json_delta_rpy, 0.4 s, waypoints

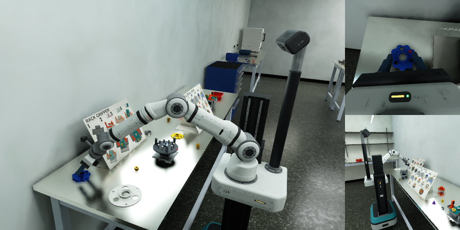R 395 -730 47, 13 -61 -78, -97 -23 1, 56. Base. Camera 1171 89 763, -85 -37 -36, -41 91 4

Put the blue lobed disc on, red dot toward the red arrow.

{"arm": {"position": {"x": 3.2, "y": -7.4, "z": -24.9}, "rotation": {"roll": -0.1, "pitch": 0.0, "yaw": 0.0}}, "base": {"forward": 0.1, "left": 0.0, "turn_left": 0.0}}
